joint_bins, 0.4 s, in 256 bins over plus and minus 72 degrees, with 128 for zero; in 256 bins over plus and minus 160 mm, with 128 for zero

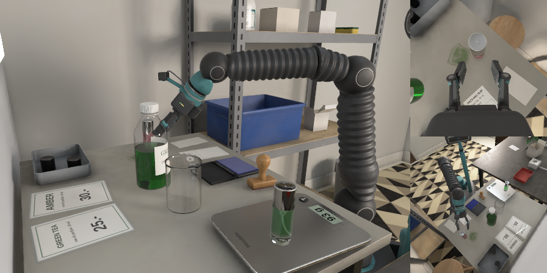R joints -22 4 88 -17 50 -152, 634 169 70, 64 1 -77, 1 -100 0, 54. Torso joints 104. Camera 310 950 317, 23 -92 -30, -97 -25 1

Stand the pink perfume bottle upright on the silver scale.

128 129 127 128 127 128 143 128
